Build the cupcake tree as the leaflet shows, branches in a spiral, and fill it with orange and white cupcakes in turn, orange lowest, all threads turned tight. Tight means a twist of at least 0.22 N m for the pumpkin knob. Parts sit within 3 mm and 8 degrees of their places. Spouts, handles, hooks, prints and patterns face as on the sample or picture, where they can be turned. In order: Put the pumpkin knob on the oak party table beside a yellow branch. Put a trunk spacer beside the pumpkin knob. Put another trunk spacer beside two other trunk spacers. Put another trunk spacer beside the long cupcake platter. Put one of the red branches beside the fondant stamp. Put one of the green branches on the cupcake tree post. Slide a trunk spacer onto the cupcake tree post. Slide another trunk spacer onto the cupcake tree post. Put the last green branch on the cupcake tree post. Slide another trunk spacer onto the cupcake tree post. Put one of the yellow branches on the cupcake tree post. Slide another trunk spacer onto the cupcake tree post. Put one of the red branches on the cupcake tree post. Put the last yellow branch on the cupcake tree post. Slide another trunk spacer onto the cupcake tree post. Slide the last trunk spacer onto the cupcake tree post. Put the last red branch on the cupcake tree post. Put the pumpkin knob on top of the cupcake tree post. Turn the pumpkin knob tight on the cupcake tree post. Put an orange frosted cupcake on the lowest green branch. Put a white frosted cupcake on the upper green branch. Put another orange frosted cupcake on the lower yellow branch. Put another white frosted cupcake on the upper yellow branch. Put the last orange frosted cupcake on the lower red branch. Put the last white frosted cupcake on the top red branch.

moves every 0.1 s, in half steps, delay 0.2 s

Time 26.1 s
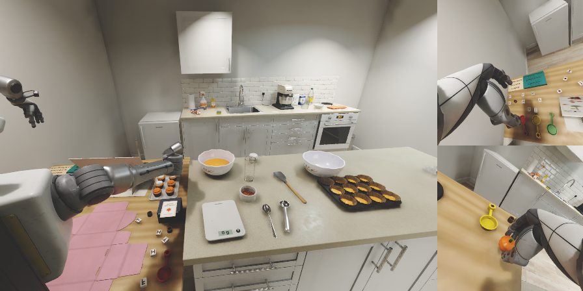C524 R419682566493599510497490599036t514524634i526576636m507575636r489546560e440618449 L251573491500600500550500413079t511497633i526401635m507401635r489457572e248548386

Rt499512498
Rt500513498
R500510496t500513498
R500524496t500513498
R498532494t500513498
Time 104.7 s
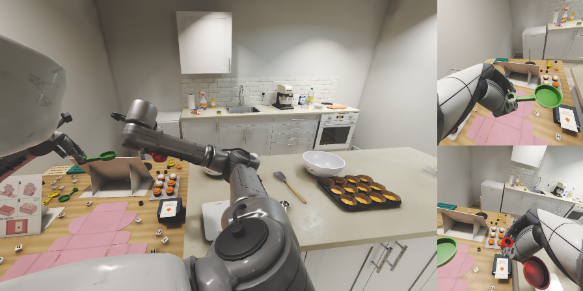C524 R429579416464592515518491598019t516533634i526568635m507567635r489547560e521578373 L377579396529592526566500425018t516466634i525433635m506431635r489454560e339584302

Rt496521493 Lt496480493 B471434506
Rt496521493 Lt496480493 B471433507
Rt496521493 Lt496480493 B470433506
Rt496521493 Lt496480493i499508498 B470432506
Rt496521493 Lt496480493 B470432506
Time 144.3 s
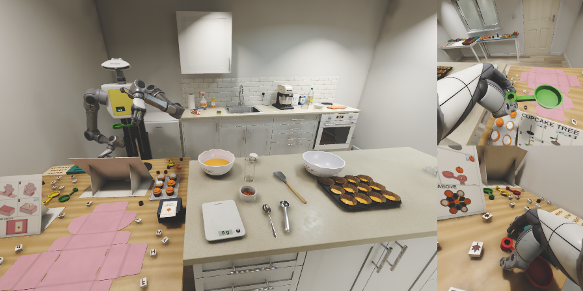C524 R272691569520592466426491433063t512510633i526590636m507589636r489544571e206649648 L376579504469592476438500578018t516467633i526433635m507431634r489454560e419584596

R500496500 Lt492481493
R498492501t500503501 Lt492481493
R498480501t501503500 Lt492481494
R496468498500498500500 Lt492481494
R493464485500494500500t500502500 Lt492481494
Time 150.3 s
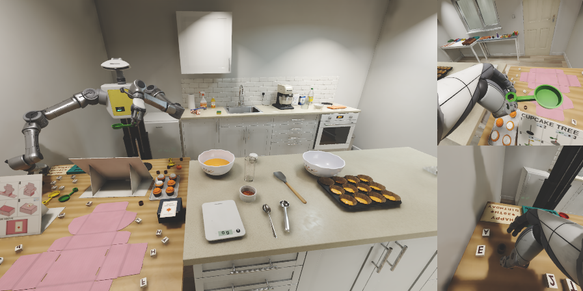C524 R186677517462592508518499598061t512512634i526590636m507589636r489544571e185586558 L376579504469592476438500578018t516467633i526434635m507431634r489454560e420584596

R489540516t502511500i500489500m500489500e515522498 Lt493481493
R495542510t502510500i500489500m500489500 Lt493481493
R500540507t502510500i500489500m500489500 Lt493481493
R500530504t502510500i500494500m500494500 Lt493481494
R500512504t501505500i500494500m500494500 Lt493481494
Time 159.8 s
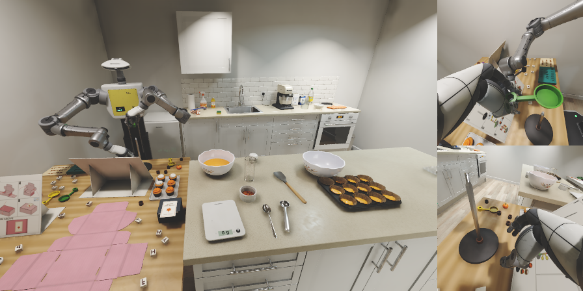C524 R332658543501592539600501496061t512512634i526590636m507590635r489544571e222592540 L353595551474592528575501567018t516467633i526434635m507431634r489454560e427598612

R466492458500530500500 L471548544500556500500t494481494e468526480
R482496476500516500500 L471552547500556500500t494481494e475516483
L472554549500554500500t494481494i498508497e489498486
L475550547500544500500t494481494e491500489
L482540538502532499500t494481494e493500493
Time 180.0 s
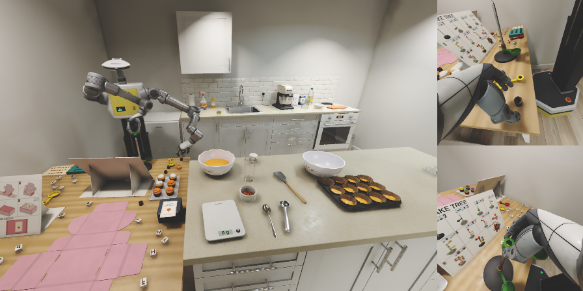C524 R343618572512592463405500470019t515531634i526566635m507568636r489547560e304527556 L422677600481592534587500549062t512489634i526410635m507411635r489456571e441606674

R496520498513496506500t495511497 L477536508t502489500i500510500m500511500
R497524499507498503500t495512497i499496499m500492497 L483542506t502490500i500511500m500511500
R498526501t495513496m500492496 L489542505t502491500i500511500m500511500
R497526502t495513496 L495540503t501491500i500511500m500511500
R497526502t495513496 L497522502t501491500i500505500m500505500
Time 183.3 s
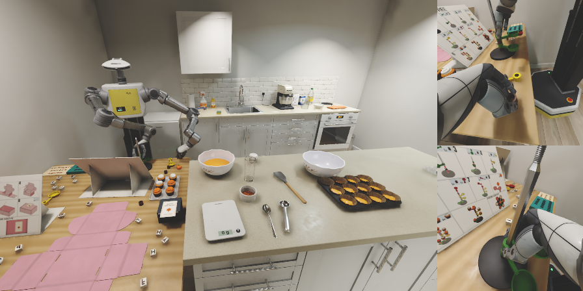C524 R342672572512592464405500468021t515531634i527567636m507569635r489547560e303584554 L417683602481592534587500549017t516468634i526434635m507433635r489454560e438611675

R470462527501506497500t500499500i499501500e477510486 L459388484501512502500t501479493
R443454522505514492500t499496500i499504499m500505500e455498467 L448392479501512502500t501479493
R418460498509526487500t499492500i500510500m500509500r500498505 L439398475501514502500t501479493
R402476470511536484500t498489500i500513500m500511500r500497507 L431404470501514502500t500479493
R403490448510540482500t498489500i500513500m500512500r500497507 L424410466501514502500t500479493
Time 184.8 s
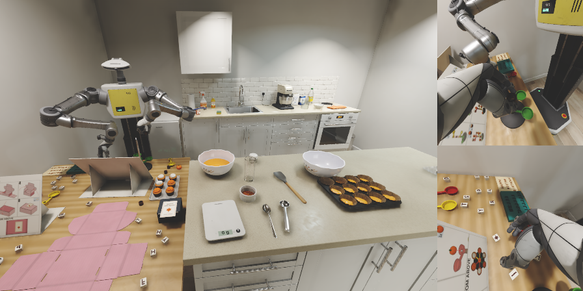C524 R289660544504593464416523550061t512512634i525589636m507590635r489543571e234575533 L360620578495592539599500514017t516468634i526434635m507433635r489454560e436598627

R457448459511550517500 L445506481498504501500t500479493
R463446464514552517500 L477504493t500479493
R469448470515552516500 Lt500480493
R471452473516552514500 Lt500480493
R473458477516554511500 Lt500480493
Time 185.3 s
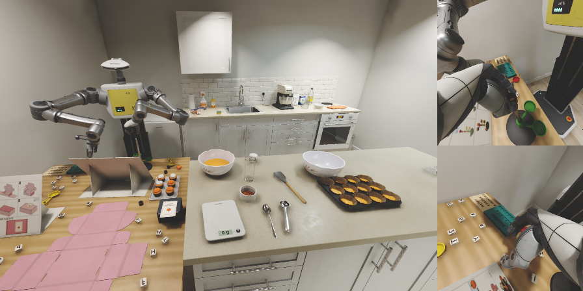C524 R274647532477595479447506585061t512512634i525589636m507590635r489543571e225564533 L342619571498592539600499507017t516468634i526434635m507433635r489454560e425600611

R474462478515556509500 Lt500480493
R478468481512554507500 Lt500480493
R478474484509556503500 Lt500480493m499511495
R480478487507556503500 Lt500480493
R480484487506556501500e469492511 Lt500480493e499500498
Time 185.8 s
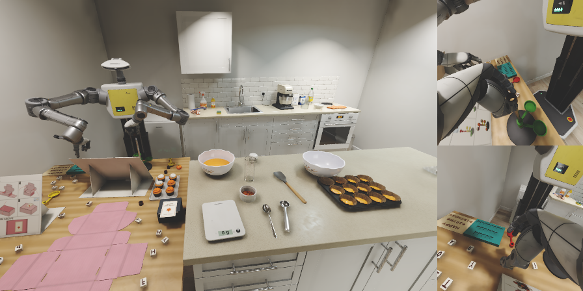C524 R266635526466593512502488599061t512512634i525589636m507590635r489543571e219560535 L342619571497592539600500508017t516468633i526434635m507433635r489454560e425600611

R482488487503558501500 Lt500480494
R484492489501558502500 Lt499480494
R483496492499558503500 Lt499480494
R483500492499556503500 Lt499479493
R484500494497556502500e451488524 Lt499479493i498509497m500510496
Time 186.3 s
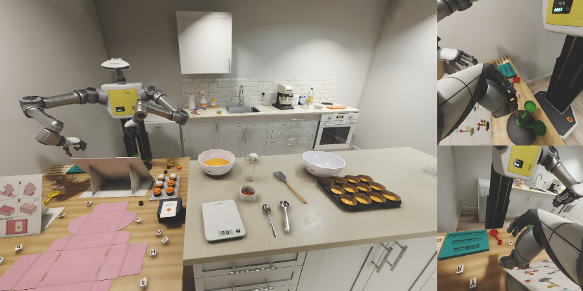C524 R261632523477592532554485583061t512512634i525589636m507590635r489543571e207558539 L342619571497592539600500508017t516468634i526434635m506433635r489454560e425600611

R485502495498558504500e451486527 Lt499479493
R485504495498558504500e452486529 Lt499479493
R487506494496558505500 Lt499479493
R488506496497558507500 Lt499479493
R489508498497556507500 Lt499479493
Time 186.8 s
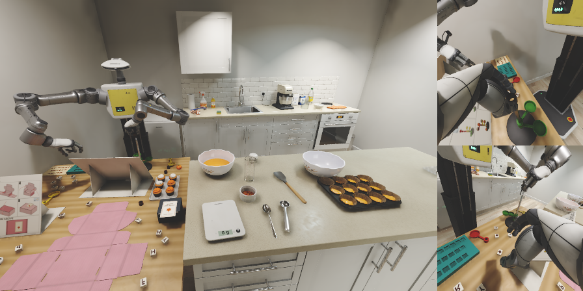C524 R258633521493592539590489542061t512512634i525589636m507590635r489543571e192554547 L342619571497592539600500508018t516468634i525434635m506433635r489454560e425600611

R487512499498556508500 Lt499479493
R489512498498558508500e466476532 Lt499479493
R492512498500552507500 Lt499479493
R493508500500542507500 Lt498479493
R497506502500528504500 Lt498479493i499509497
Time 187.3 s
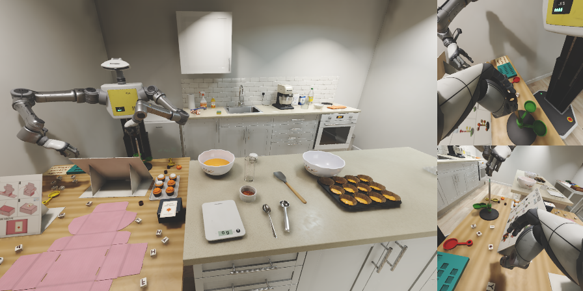C524 R255636519507592539599497489061t512512634i525589636m507590635r489543571e180549557 L342619571497592539600500508018t516468634i525434635m506433635r489454560e425600611

Lt498479493
R500500504498502501500 Lt498479493
Lt498480493
R502498503500500500500 Lt498480493
Lt498480493
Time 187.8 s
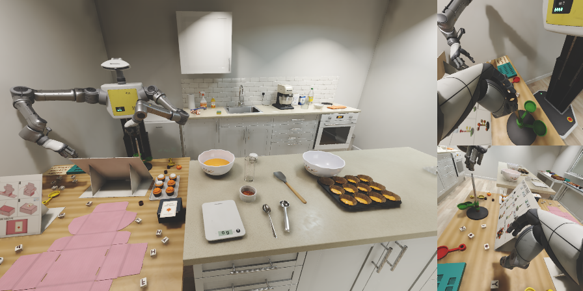C524 R254638518511592538596500472061t512512634i525589636m507590635r489543571e176546561 L342619571497592539600500508017t516468634i526434635m506433635r489454560e425600611

Lt498480493
L505500504t498480493
Lt498480493
Lt498480493
Lt498480493
Lt497480493
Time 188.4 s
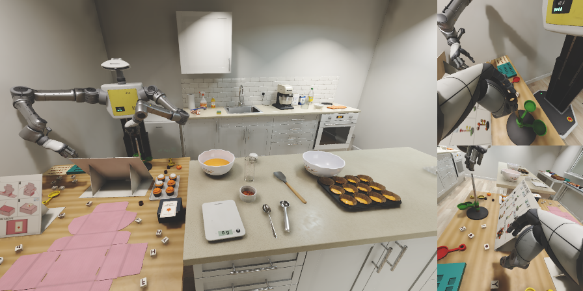C524 R254638518511592538596500472061t512512634i525589636m507590635r489543571e176546561 L342619571497592539600500508017t516468633i526434635m506433635r489454560e425600611

L500500504t497480494
L500506507490500499500t497481494
L502514511480500499500t497481495i499508498
L502520511486500500500t497481494
L502524506493500500500t497482494
L501528502t497482494
L500528500t497482494
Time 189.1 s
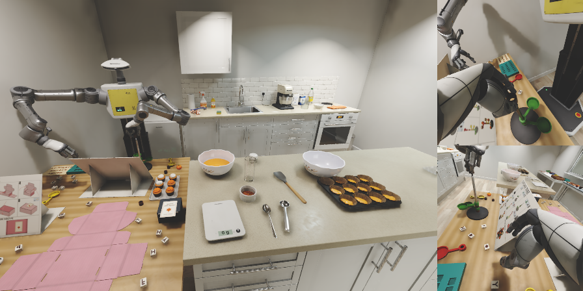C524 R254638519511592538596500472061t512512634i525589636m507590635r489543571e176546561 L342622572498595530600500508018t516468634i526434635m506433635r489454560e427602615

L501528502t497482494m500509496
L502530503t497482494
L500544504503500501500t497482494
L501562502507500500500t496483494
L503580501513500501500t496483494m500510496
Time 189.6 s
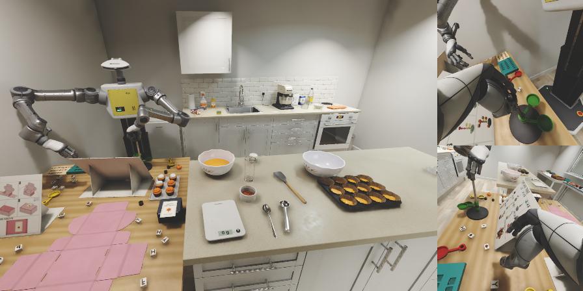C524 R254638518511592538596500472061t512512634i525589636m507590635r489543571e176546561 L342632571498595530600500508018t516468634i526434635m506433635r489454560e426607617

L503590501515500502500t496483494
L501596502t496483495
L502594503t496482495
L502582506t496482495
L500562504t496482494
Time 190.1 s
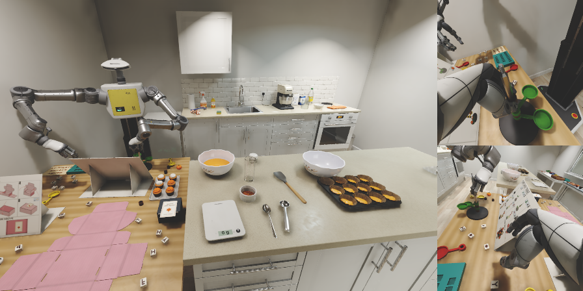C524 R254638518511592538596500472061t512512634i525589636m507590635r489543571e176546561 L342656571497592539600500508018t516468633i526435635m507433635r489454560e421616620

L502534503t496482494
L502510503t497482494
Lt496482494
Lt496483494
Lt497483494
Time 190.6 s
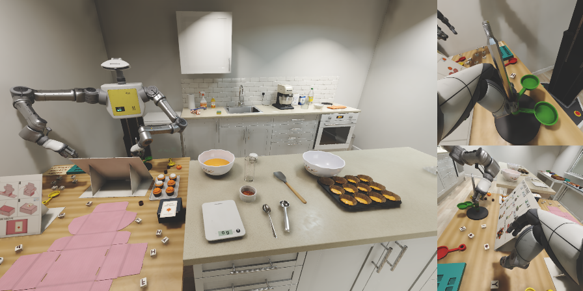C524 R254638518511592538596500472061t512512634i525589636m507590635r489543571e176546561 L342667571497592539600500508017t516468633i526435635m507433635r489454560e418621623

Lt497487496i499505498m499507497
Lt499495499i499502499m500502499
Lt500500501i500499500m500499500
L502498503t500501500
Li500499500m500499500
Lt500501499i500499500m500499500
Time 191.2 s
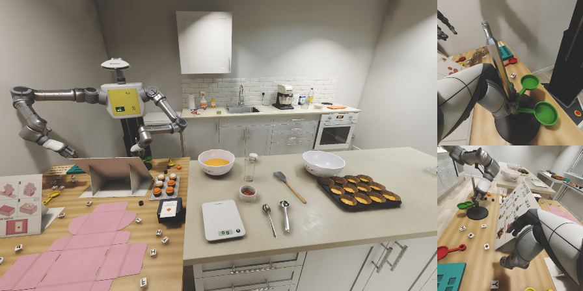C524 R254638518511592538596500472061t512512634i525589636m507590635r489543571e176546561 L342667571497592539600500508020t515469634i526434635m507432635r489454560e418621623

Lt500503500i500497500m500497500
Lt499506500i500492500m500492500r500501503
Lt498510501i500488500m500489500r500502506
Lt498511500i499486500m500489500r500503507
Lt498512500i499487500m500489500r500502507
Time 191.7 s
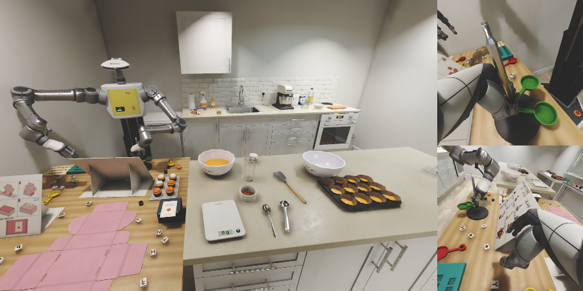C524 R254638518511592538596500472061t512512634i525589636m507590635r489543571e176546561 L343667571497592539600500508030t515474633i526428635m507426635r489454562e418621623

Lt498510500i499489500m500491500
Lr500500503
Lt500502500i500497500m500497500
Lr500500501
hold
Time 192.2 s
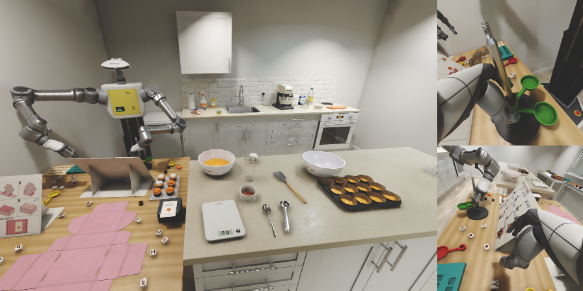C524 R254638518511592538596500472061t512512634i525589636m507590635r489543571e176546561 L342667571497592539600500508061t512488634i525410635m507411635r489457571e418621623

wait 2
L503494501
L507468488500498500500
L514440474500492500500
L528422466500480500500
L541414464500470500500
L555416467501462502500
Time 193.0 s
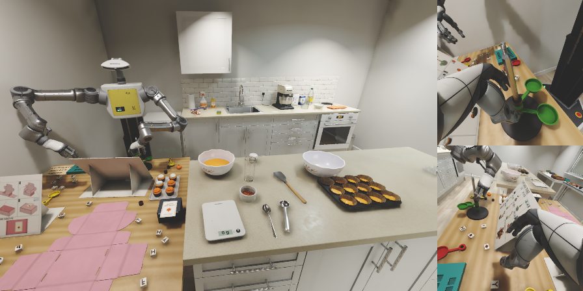C524 R254638518511592538596500472061t512512634i525589636m507590635r489543571e176546561 L344658567495592539599500513061t512488634i525410635m507411635r489457571e419618621

L565424472501458502500e539470527
L574434479500456500500e538474537
L580442480500454500500
L582448483500454500500
L586454485500454500500
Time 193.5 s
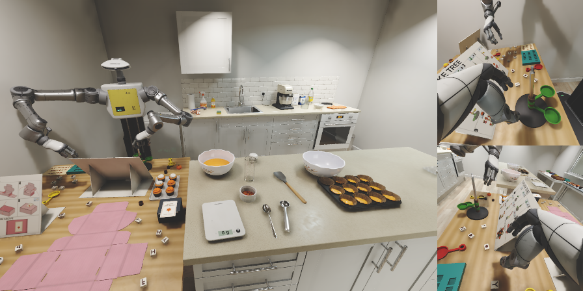C524 R254638519511592538596500472061t512512634i525589636m507590635r489543571e176546561 L361637558481592534587500549061t512488634i525410635m507411635r489457571e430609627

L588460486500454500500
L591462487500454500500
L592468488500454500500
L594472487500456500500
L597476485500458500500
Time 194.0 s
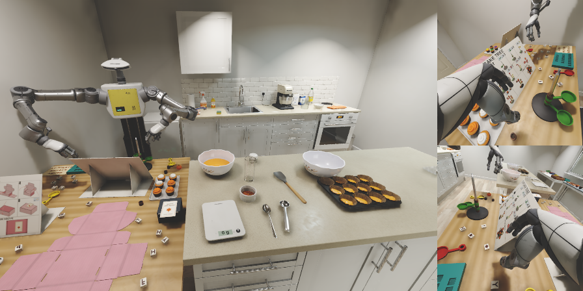C524 R254638519511592538596500472061t512512634i525589636m507590635r489543571e176546561 L384625552468592523558500582061t512488634i525410635m507411635r489457571e440601641

L598480482500462500500
L586488483499470498500
L567494486499478498500
L535496492
L509498499
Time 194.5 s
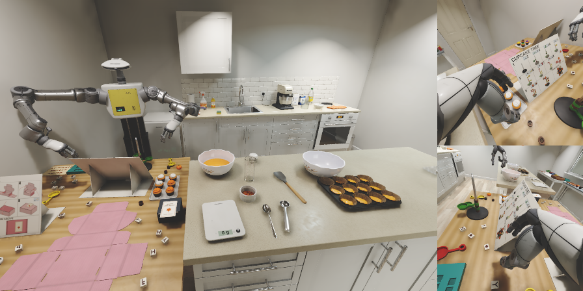C524 R254638519511592538596500472061t512512634i525589636m507590635r489543571e176546561 L409621546462592510526500597061t512488634i525410635m507411635r489457571e445595650

hold
hold
hold
hold
hold
L497498502
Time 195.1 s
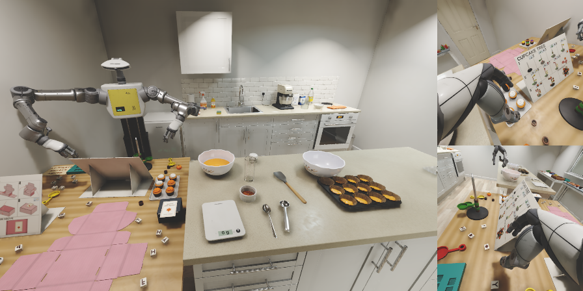C524 R254638519511592538596500472061t512512634i525589636m507590635r489543571e176546561 L412620545462592509524500597061t512488634i525410635m507411635r489457571e445594650

hold
hold
hold
B503502496
L499500503500498500500 B513507483
B526514467
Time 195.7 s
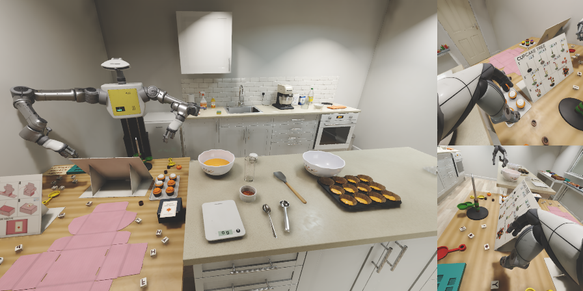C524 R254638519511592538596500472061t512512634i525589636m507590635r489543571e176546561 L412620545462592509524500597061t512488634i525410635m507411635r489457571e445594650

B535518456
B538520452
B534518456
B525514467
B512507484
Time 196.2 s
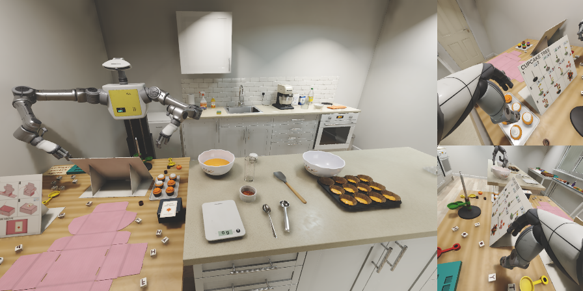C524 R247638513516592536592500460061t512512634i525589636m507590635r489543571e175547565 L407621519463592514535500594061t512488634i525410635m507411635r489457571e453594620

hold
hold
hold
hold
hold
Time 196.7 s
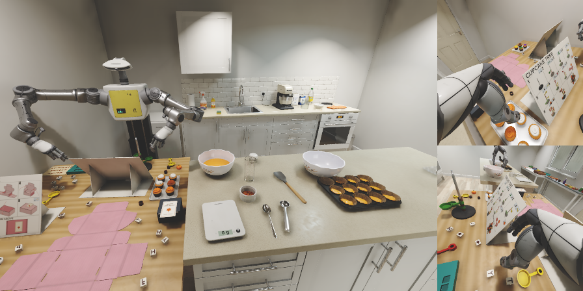C524 R243637512518592535589500454061t512512634i525589636m507590635r489543571e174546568 L403620509464592515541500591061t512488634i525410635m507411635r489457571e456594606

hold
L500496504
hold
hold
hold
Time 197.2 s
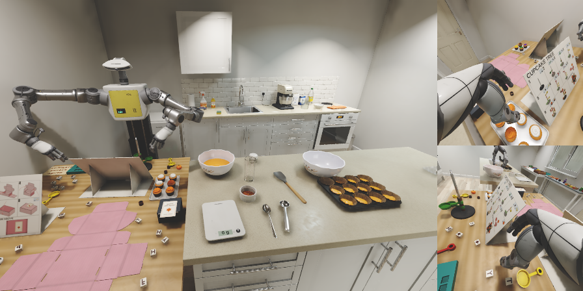C524 R244638511518592535589500454061t512512634i525589636m507590635r489543571e175546568 L403621507464592516541500591061t512488634i525410635m507411635r489457571e456594606

R500506500e503510493 L500506500e496508493
R501520502e504524495 L500520500e497522495
R501536502e504538495 L499536503e498536497
R501546502e505548492 L499546503e498546497
R499546503e503548493 L501546502e497546495
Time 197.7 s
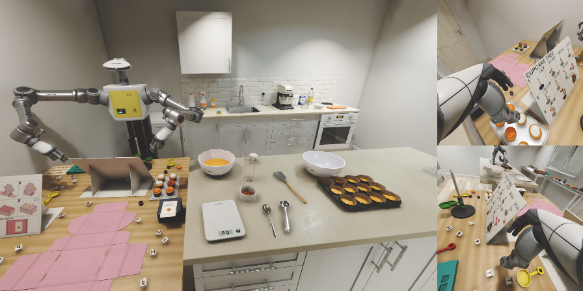C524 R243640511518592535589500454061t512512634i525589636m507590635r489543571e175548567 L403623508464592516541500591061t512488634i525410635m507411635r489457571e456596606

R499542503e502546496 L499542503e497544495
R501536502e502542496 L499536503e498540497
R502534503e502540496 L500534504e498540494
R499532503e502540496 L502532503e498540494
R499522503e502534499 L499524503e500534493
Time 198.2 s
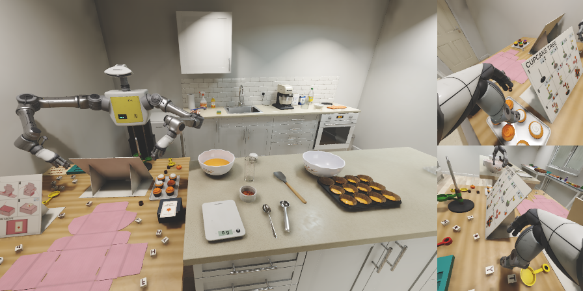C524 R244653511518592535589500454061t512512634i525589636m507590635r489543571e175560567 L403635508464592516541500591061t512488634i525410635m507411635r489457571e456608606

R501508502 L498510501
hold
hold
hold
hold
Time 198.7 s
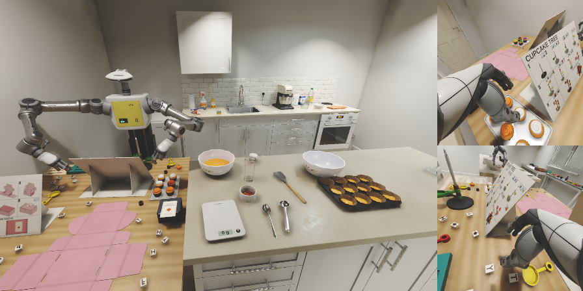C524 R244658511518592535589500454061t512512634i525589636m507590635r489543571e175566568 L403640508464592516541500591061t512488634i525410635m507411635r489457571e456614605

R493516471500502500500t500502500i500498500m500498500 L490526506487496506500
R485532436500506500500i500499500m500499500 L478554507475494509500
R481540415500508500500t500508500i500497500m500497500r500500499 L468572487475496509500
R476544404498510501500t500501500i500499500m500499500r500500501e545552440 L463576457479498508500
R473544394497512499500t500503500i500498500m500498500r499500500e554558439 L464570428491504504500e469538484
